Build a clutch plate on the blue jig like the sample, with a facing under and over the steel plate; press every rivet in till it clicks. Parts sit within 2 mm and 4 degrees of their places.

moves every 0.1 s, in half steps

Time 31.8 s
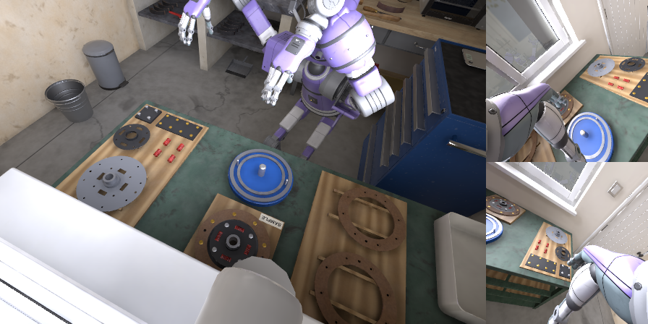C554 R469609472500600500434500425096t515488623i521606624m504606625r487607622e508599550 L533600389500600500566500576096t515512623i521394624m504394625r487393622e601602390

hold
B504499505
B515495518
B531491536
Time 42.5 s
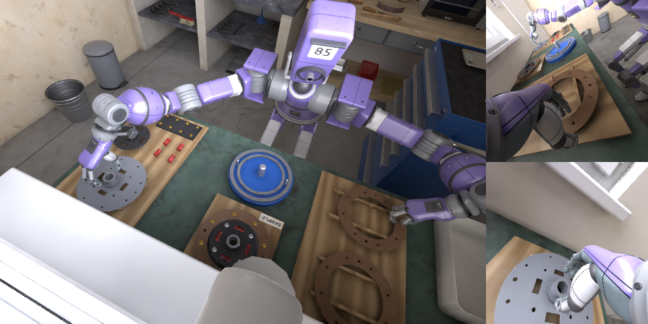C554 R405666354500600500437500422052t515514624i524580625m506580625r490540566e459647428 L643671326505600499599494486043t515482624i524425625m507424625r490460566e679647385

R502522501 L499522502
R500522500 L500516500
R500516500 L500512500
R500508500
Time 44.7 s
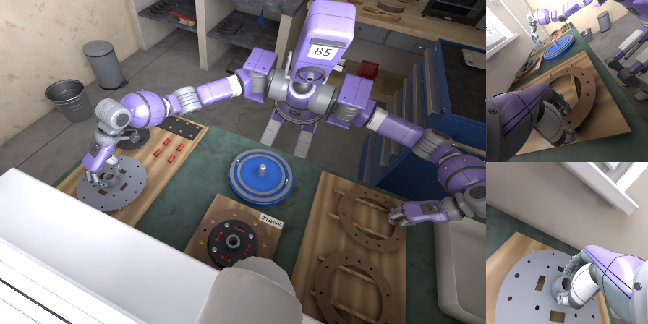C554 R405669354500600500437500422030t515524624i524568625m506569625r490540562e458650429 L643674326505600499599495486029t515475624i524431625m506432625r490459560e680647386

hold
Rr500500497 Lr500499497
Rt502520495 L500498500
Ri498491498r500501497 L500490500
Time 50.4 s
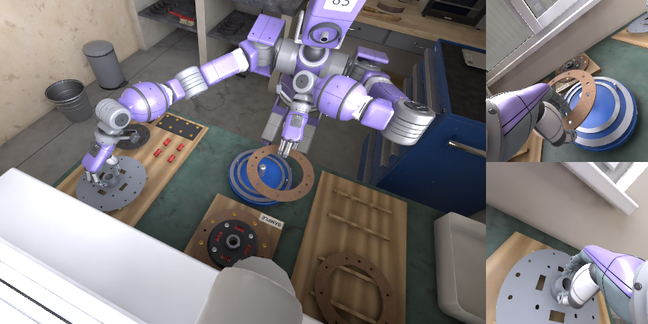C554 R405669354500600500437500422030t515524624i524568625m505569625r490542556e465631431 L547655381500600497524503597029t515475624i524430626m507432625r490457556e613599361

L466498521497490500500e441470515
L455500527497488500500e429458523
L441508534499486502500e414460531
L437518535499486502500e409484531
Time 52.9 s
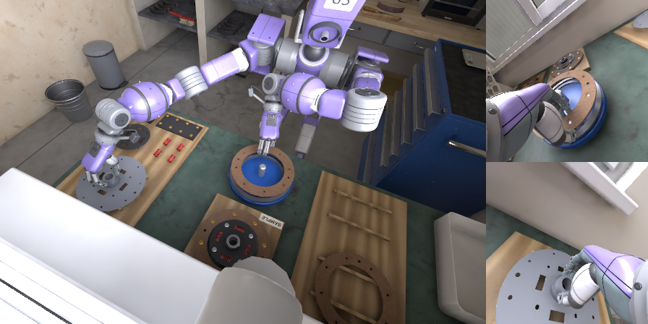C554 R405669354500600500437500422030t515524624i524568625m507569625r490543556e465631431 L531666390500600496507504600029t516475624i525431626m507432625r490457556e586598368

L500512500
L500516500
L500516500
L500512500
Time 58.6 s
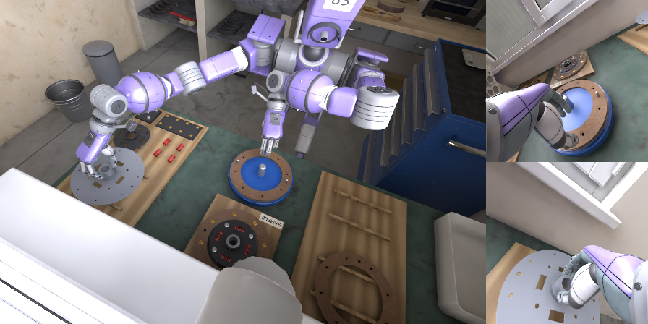C554 R407655354500600500437500422028t516525624i524568626m505569625r490543556e463627432 L533659385497600497507503600042t515482624i524425626m507425625r490460566e593593367

R587454510 L537478410503478500500
R607478511 L540494397503472500500
R614488512 L543500394503472500500
R616496514 L543500394500474500500e560508489
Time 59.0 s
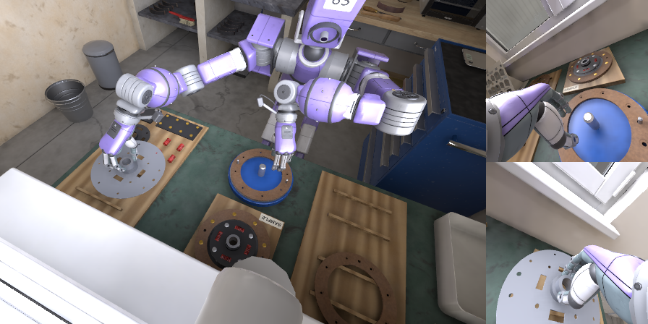C554 R427650356499600500437499422028t516525624i524568626m505569625r490543556e461635440 L541656365498600499490501599042t515482624i524425626m507425625r490460566e608594363

R614496512 L541500395500474500500e552508492
R614496512 L541500395502472501500e546506496
R613496511t501533488m501483493 L542500398503472500500
R613496511e509516492 L540498397500474500500
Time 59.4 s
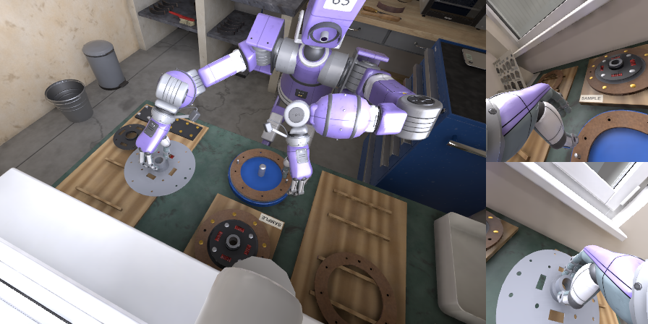C554 R451650359499600500437499422028t516525624i524568626m505569625r490543556e462642442 L549656344497600500470499596042t515482624i524425626m507425625r490460566e617596362

R614496510e513514485 L541500395500474500500
R616496511e515510476 L541502395502472501500
R614496510e510496477 L540500397502472501500
R613494511e503472476 L540500397500474500500
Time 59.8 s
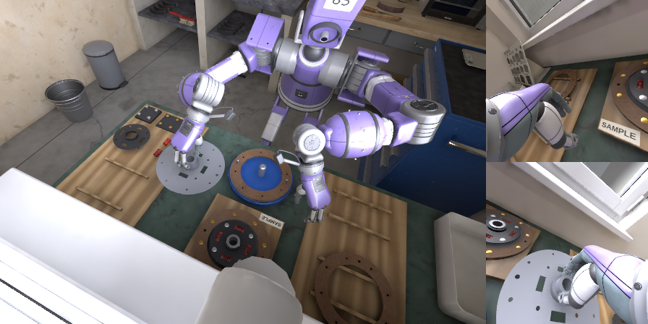C554 R474650361499600500437499422029t514525624i524567626m506569625r490543556e464643438 L558656322497600502452497588042t515482624i524425626m507425625r490460566e620599361

R613494511e502460473 L540500397500474500500
R614496510e506456466 L540500397500472500500
R614496510e513452458 L537502397500472500500
R611494510t504533488e517450454 L536516404503474500500
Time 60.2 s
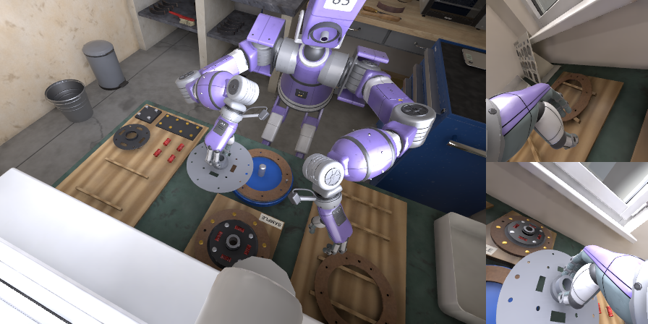C554 R497650363500600500437499422029t514525624i524567626m506569625r490543556e465635431 L566656300497600503436496577042t515482624i524425626m507425625r490460566e615602360

R613494511e529444446 L534530410502474501500
R613496511e537442442 L522544439500474500500
R610496511e542440443 L509550471498476499500
R587502510e541448453 L499544492498484499500
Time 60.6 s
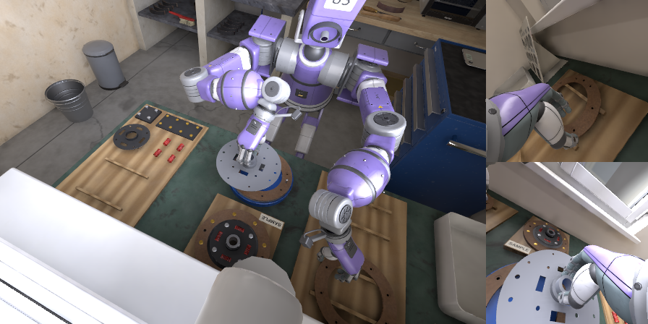C554 R521650366500600500437500422029t514525624i524567626m506569625r490543556e473623420 L572664287496600504423494564043t515482624i524425626m507425625r490460566e602610360

R563508507e531464468 L498532499
R537514503e517480483 L499516502
R520516502e505490494
Rt505533488e501494498
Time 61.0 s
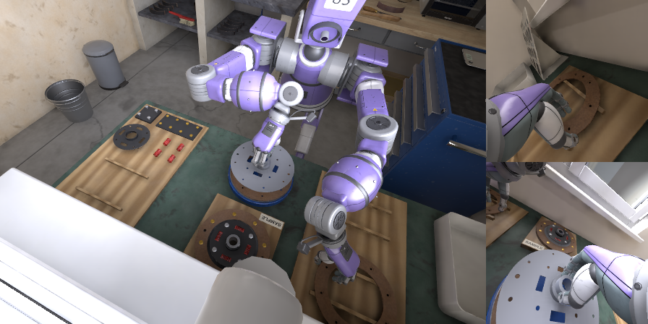C554 R530654367500600500437500422029t514525624i524567626m506569625r490543556e477618415 L572668287496600503421495561043t515482624i524425626m507425625r490460566e600613360

R502500501
hold
hold
L500500500
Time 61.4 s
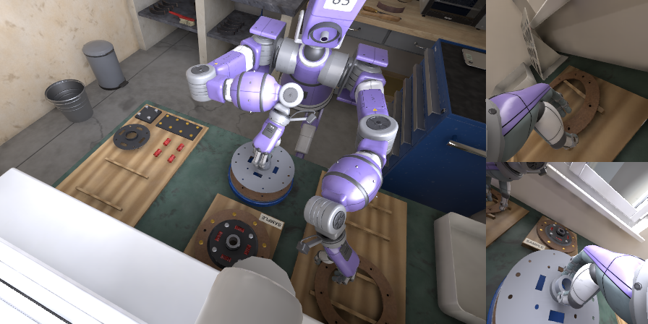C554 R530654367500600500437500422029t516524624i524567626m506569625r490543556e477618415 L572668287496600503421495561043t515482624i524425626m507425625r490460566e600613360

hold
R500498500500496500500e497490503
R501500498500492500500e492490506
R500502500e496488505
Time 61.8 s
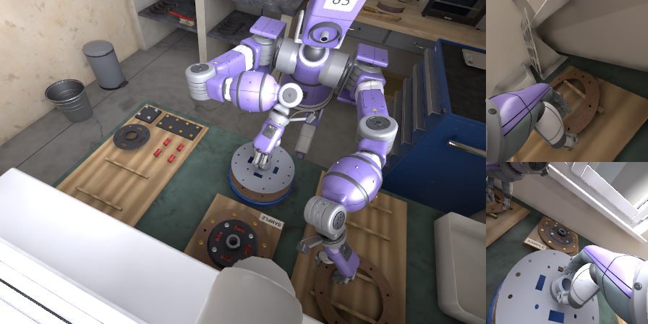C554 R530655367500600500439500420029t516524624i524567626m506569625r490543556e477617416 L572668287496600503421495561043t515482624i524425626m507425625r490460566e600613360

R500504500e497488503
R500504500e497484503
R500506500e499492502
R500506500e499490502
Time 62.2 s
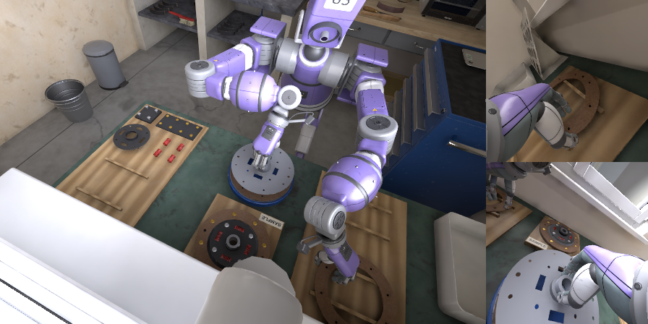C554 R530657366500600500440500420029t516524624i524567626m506569625r490543556e476615416 L572668287496600503421495561043t515482624i524425626m507425625r490460566e600613360

R502508501e500496500
R500506500e499494502
R499508502e499496502
R500506500e499492502
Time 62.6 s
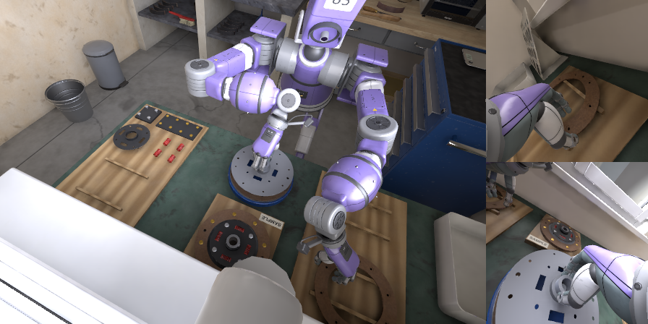C554 R530659367500600500440500420029t516524624i524567626m506568625r490543556e476615417 L572668287496600503421495561043t515482624i524425626m507425625r490460566e600613360

R500506500e499492502
R500506500e499492502
R500508500e500496500
R500508500t502534487e500496500
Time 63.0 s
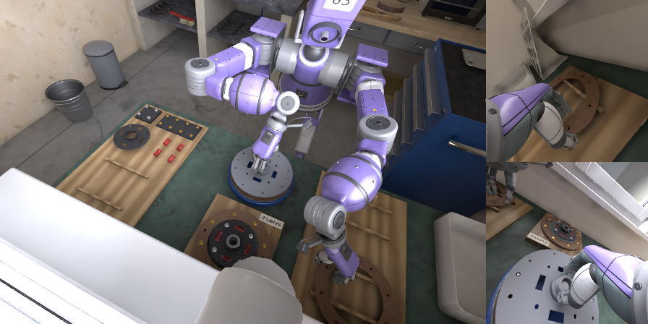C554 R530662367500600500440500420029t516524624i524567626m506568625r490543556e476614417 L572669287496600503421495561043t515482624i524425626m507425625r490460566e600613360

R500506500e499492502
R500506500e499492502
R502508501e500496500
R500508500
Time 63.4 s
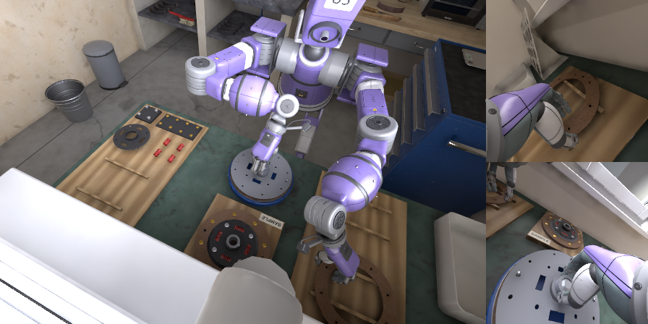C554 R530664367500600500440500420029t516524624i524567626m506569625r490543556e476613417 L572668287496600503421495561043t515482624i524425626m507425625r490460566e600613361

R500506500
R500504500
hold
hold
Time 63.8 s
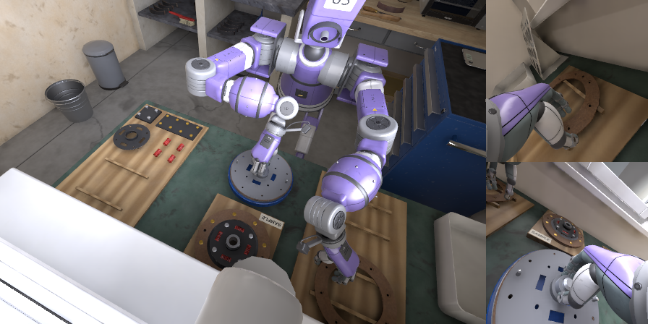C554 R530666367500600500440500420029t516524624i524567626m506569625r490543556e476614417 L572668287496600503421495561043t515482624i524425626m507425625r490460566e600613361

L497510500
L497520500
L497524500
L500520500
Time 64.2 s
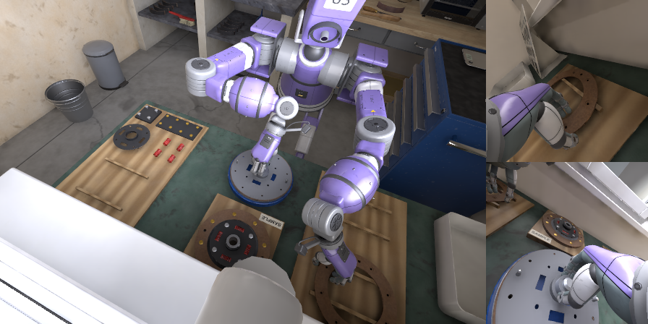C554 R530666367500600500440500420029t516524624i524567626m506569625r490543556e476614417 L571672287496600503421495561043t515482624i524425626m507425625r490460566e599615361

L499514502
L500510500502498501500
L500506500
L500502500500500500500
